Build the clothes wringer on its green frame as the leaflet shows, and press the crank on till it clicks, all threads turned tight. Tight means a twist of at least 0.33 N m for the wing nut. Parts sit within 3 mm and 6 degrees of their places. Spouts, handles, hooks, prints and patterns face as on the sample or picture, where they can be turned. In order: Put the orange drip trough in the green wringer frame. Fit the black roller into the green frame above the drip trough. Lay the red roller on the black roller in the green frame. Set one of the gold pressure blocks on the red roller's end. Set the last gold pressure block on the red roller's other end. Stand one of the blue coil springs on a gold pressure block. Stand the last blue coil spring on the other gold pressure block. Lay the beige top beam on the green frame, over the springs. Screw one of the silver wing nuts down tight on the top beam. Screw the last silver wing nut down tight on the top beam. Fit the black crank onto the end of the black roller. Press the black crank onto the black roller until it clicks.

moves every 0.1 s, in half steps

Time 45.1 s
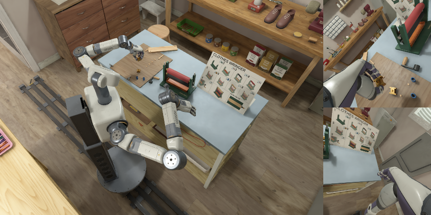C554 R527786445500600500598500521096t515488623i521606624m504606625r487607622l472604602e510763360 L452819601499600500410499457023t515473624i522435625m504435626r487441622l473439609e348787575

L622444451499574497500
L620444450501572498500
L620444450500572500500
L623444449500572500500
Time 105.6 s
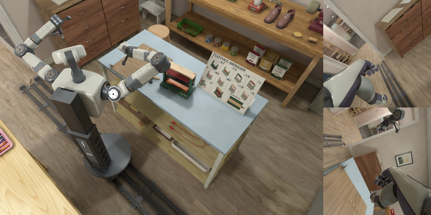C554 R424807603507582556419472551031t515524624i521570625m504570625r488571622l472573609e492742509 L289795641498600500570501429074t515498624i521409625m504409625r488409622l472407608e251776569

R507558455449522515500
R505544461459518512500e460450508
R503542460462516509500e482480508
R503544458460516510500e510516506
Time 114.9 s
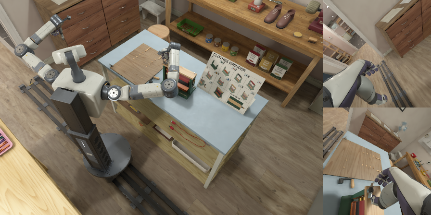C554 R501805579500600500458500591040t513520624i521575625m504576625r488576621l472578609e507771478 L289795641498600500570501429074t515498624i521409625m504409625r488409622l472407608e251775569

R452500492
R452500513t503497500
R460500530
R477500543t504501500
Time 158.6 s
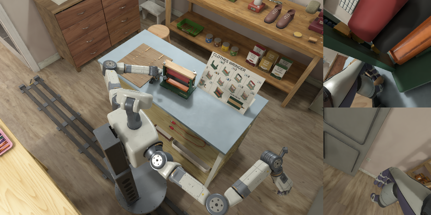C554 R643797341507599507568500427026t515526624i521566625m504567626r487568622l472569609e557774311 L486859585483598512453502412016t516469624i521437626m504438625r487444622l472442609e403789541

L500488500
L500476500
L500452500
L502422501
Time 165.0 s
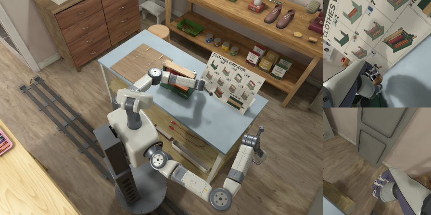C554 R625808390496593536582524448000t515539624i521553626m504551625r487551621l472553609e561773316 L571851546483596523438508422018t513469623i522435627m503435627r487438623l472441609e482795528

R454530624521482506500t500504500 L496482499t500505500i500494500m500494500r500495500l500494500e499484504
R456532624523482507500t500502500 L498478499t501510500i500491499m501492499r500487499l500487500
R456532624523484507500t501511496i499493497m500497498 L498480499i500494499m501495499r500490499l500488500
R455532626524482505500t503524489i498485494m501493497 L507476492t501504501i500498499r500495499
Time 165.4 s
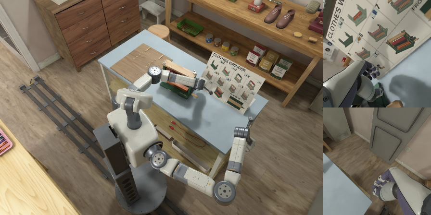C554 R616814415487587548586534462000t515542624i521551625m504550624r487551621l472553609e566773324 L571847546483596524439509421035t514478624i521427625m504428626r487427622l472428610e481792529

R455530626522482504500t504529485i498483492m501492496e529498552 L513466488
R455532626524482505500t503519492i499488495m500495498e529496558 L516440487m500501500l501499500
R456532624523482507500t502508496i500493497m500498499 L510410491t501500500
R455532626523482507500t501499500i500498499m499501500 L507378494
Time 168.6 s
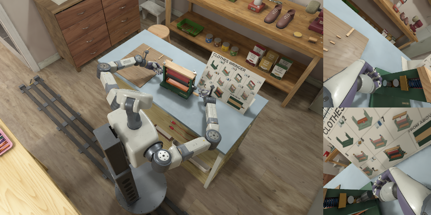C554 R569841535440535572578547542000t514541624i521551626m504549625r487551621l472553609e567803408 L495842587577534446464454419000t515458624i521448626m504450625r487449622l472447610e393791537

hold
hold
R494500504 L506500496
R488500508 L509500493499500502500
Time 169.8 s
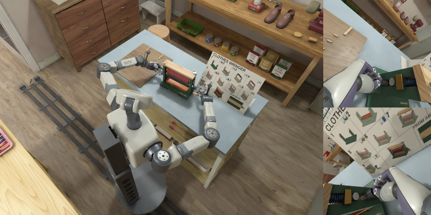C554 R564841538441535573578547541000t514544622i522552626m504550625r487551621l472553609e566803411 L498841585577535446465453419000t514453622i521448626m503451625r487449622l472447610e394791537

R479504515501498503500t506534479i498478489m501489494e493496512 L522504487t507465478m501512494r500504500l500505500
R477504519t506533479i497478489 L524504483m503511494
R476502518t506529481 L525502480m502511494
R471498519t506530480i498478488 L528502477m500512493l501500499
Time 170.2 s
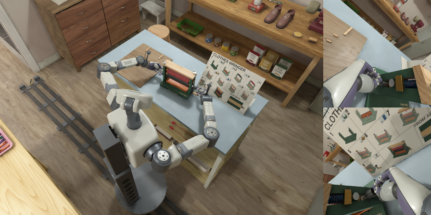C554 R564842539441535573578547541000t515549621i521551626m508551625r487551621l472553609e565802412 L499841585577535447466453418000t512450621i521451625m502451625r487452622l472451610e394791537

R469498520t506530481i498477488 L529502475i498521489m503511494l500500499
R467498519 L529502475
hold
Rt506530481 L532500474
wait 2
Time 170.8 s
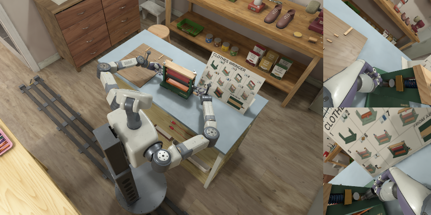C554 R564842539441535573579547540000t515549620i521551626m508551624r487551621l472553609e565802412 L499841585578536448467453418000t513450621i521451624m505450625r487453622l472451609e393791537

R463498522 L534500473e512500507
R460498525 L538500470
R457498528 L541500467
R453498531 L546500464
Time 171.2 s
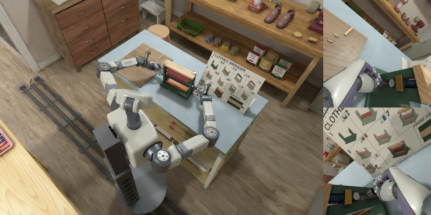C554 R564841539442535573579547540000t515549620i521551626m508551624r487551621l472553609e565801412 L499841585578536449467454418000t513450621i521451624m505450625r487453622l472451609e394790537

R451498532i497476488 L549500463497508497500
R448498535 L551500462
L552502460
hold
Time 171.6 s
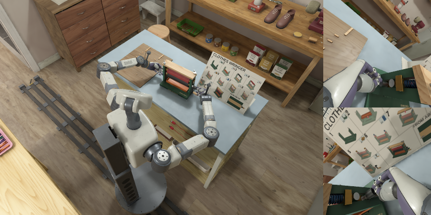C554 R564841539442536574579547539000t515549620i522551626m508552624r487551621l472553609e565801412 L499841585578536449467454418000t513450621i521451624m505450625r487453622l472451609e394790537

hold
R463498524t505524487i497481490m497489496 L543502467t506475485i498516492m500511494
R479498511t504520490i497483492m497491497 L532502474t505481490i498512494m500509496
R493500502t503510495i498492496m498496498r500505501l499505501 L519502484t505486493i499510496m501507497
R507500492t502488502i500507499m500509500r500512501l499509501 L504502491t505489495i500508497m503506498
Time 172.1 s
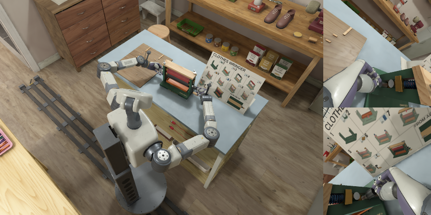C554 R564841539441534573578547541000t514550620i522551626m504552625r487552622l472554609e565802412 L499841585578534447465454418000t511450621i519452624m502449626r487453622l472451609e394790537

R510500491t501474504i501517500m500517500r500515500l499514500 L492502499t506491496i501507497m502506497
R512500492t501474504i500515501m500516501r501511499l501515499 L487500506t504492497i499507497
R507502494t501480503i499513500m500511500r500510499 L491500507t503493497i499507497
R501500498t501486501r500506500l501506500 L493500506t503494498i499507497m500503498r500497500l500497501
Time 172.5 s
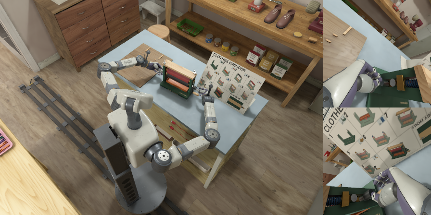C554 R566841537440534572577547542025t515528624i522568626m504568625r488567621l472571609e566803410 L498841585576534445464453420000t513451622i521450625m504450626r487453622l472451609e394791537

Rt501490501m500502500 Ll500496500
R497498501t500498500i500501500l500501500 Lt503495498i499506497
R494498504t500502500 Lm501503498
R489498506t500504500e499488508 Lt502503501i499502499m501501499
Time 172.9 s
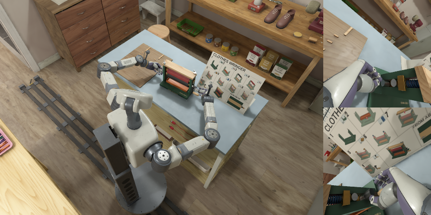C554 R565841538440534572577547542035t515521624i521571625m504570625r487571622l473573609e566803410 L497841586577534445464453420000t513451621i522449625m503450625r487450622l472447609e394791537

R483498511 Lt502504501i500502500
R480496514t500505500i500496500m500495500r500495500l500495500 Lt501504501i500502500m500501500
R482498512t500505500 Lt501504501i500502500
R487496510t499505500i500496500m500495500r500495500l500495500
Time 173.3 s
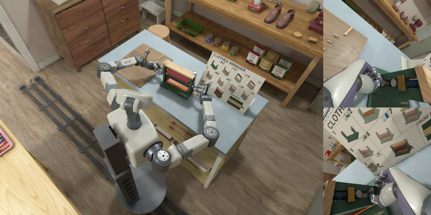C554 R561841540440534572577547542027t515525624i521568625m504567625r487567622l472569609e565801413 L497841586577534445464453420000t513453621i522448626m504450626r487450622l472447609e394791537

R491498505t500499500i500496500m500495500r500495500l500495500 L500500500t501504501i500501500
Ri500496500m500495500r500495500l500495500 Lm500499500
Ri500496500m500495500r500495500l500495500 Lt500504500
Ri500495500m500500499r500495500l500495500 Lm499499500
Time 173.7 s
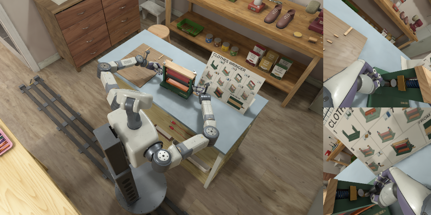C554 R560840540440534572577547542023t515525624i521563625m504562626r487561622l472563609e565801413 L497841586577534445464453420000t513454621i522449626m503450625r487450622l472447609e394791537

Ri500495500m500501500r500495500l500495500 Li501500500
Rt500504500i500499500m500498500 Li500499500
Rt501508499i500498499m500496500 Li500499500
R501500498t500505499i500499499m500497499
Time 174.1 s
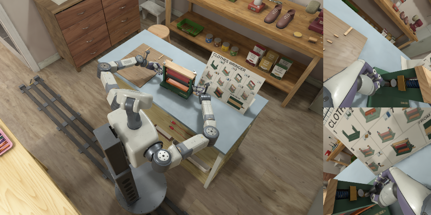C554 R560840540440534572577547542021t515526625i521562626m504562626r487556622l472558609e565801413 L497841586577534445464453420000t512456621i522451625m502449626r487450622l472447609e394791537

R503500497t500506499i500496499m500496499r500498500l500498500
R505500498t500505499
R506500496 Li501497501m501501500
R506500496
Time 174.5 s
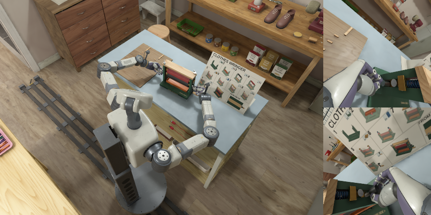C554 R561840540440534572577547542020t515526624i521562626m503561626r487555622l472557609e565801413 L497841586577534445464453420000t512457621i522451625m503449626r487450622l472447609e394791537

hold
Rt500505499i499498499
hold
Lm500501499
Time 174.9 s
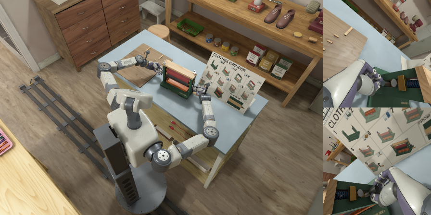C554 R561840540440534572577547543021t515526625i521562625m503561626r487555622l472557609e565802413 L497841586577534445464453420000t513457621i523450626m503449626r487450622l472447609e394791537

Rt500504499
Rt500503499i500498499m500498499 L497500501i500499500
Rt500501500i500499500m500499500 L489498506
R507500494t500499500i500502500m500502500r500502500l500502500 L476492512t501501501i500497501r500498500l500499501
R515500489t500497500i500504500m500504500r500504500l500504500 L460478514t501511503i502488503m500490502r500490501l498490502
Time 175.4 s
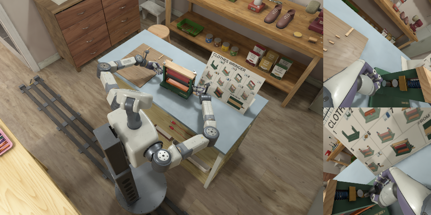C554 R561840540440534572577547542022t515525625i521563626m503561626r487555622l472557609e565802413 L495841587577534445463453420000t513457621i522451625m503449625r487449622l472447609e393790537

R524500482t500494500i500508500m500509500r500509500l499509500 L447462514t500527503i502470504m500475502r500479501l498479502
R538502474t500495500m500509499r500511500l500511500 L439444508t500533501i501471501m501470500r500469500l501470500
R545498466t500496500i500507500m500508499r500515500l500512500 L436432505i500475498r500477499l502479499
R546486458t500487500i500515500m501516499r500518500l500520500 L439430502t501512499i498489497m501488498l502487498
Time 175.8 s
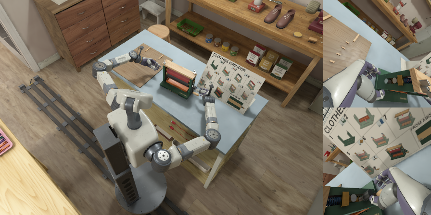C554 R568840535440534572577547542037t515520625i521571626m503571625r487567622l472569609e567803408 L484831589577534446464453419052t513488624i524421628m504421626r487420623l471418611e386785533

R539468451t500489500l500517500e529480453 L448438501i498494498r500495499l501495499
R530446445r500512500l501511500 L461454502
R524430443r500506500l501504500 L476472501i499499499
R519430445t501500500 L487488499t501499501i499500499
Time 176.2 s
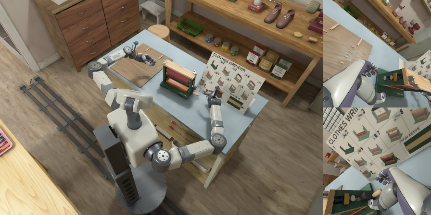C554 R574832525440534573577547542061t514509625i521584626m504585625r487584622l472586610e573798398 L475822589577534446464453419061t514492624i522415626m504416625r487415622l472413610e381781530

R516438453
R509454465
R507470477
R502486490
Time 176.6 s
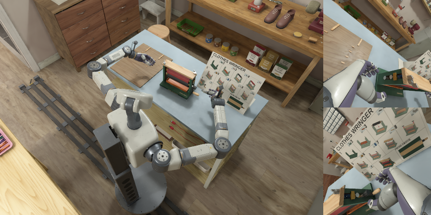C554 R577822518440534572577547542060t515509625i521584626m504585625r487584622l473586610e576793390 L475821589577534445464453420060t515491625i521416625m504416625r487415622l472413610e381781529

hold
hold
hold
hold
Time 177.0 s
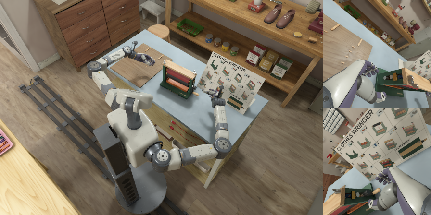C554 R577821517440534572577547542060t515509625i521584626m504585625r487584622l473586610e576793389 L475821589577534445464453420060t515491625i521416625m504416625r487415622l472413610e381781529

hold
hold
hold
hold
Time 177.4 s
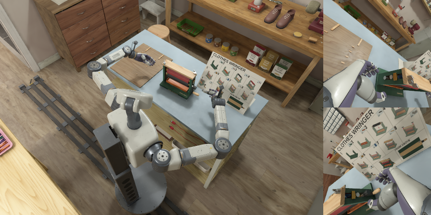C554 R577821517440534572577547542060t515509625i521584626m504585625r487584622l473586610e576793390 L475821589577534445464453420060t515491625i521416625m504416625r487415622l472413610e381781529

done
